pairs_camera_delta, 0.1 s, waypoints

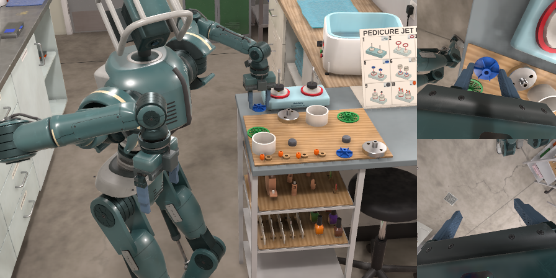R -108 119 1230, 4 85 53, 46 -48 74, 110. L 186 -127 2025, 4 85 53, 98 -12 13, 51. Base. Camera 1040, -4 -85 -53

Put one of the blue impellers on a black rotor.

R: position x=+0 y=+0 z=+0 | L: position x=+10 y=-49 z=-10 rotation rx=+0.0 ry=-0.5 rz=-0.2 grip=-4 | base forward=+0 left=+0 turn_left=+0.0
